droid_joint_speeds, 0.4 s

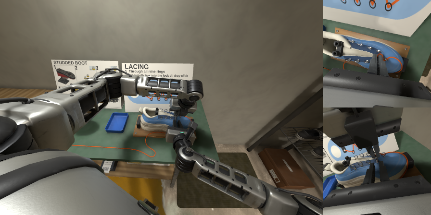R joints 44 10 -92 98 -27 -62 95, 438 132 99, 83 47 -32, 43 -88 -19, 13. L joints 72 28 -86 94 56 -98 92, 483 153 107, 19 30 -94, 46 -87 -19, 4. Torso joints 455. Base. Head 28 45. Camera 112 39 531, 63 34 -70, 48 -88 0

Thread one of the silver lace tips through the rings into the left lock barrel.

[0.04, -0.06, 0.04, -0.13, 0.05, 0.09, -0.01, 0.88, -0.02, -0.03, 0.16, -0.35, 0.40, -0.01, -0.39, 1.00, 0.000, 0.000, 0.000, 0.000, 0.00, 0.00]
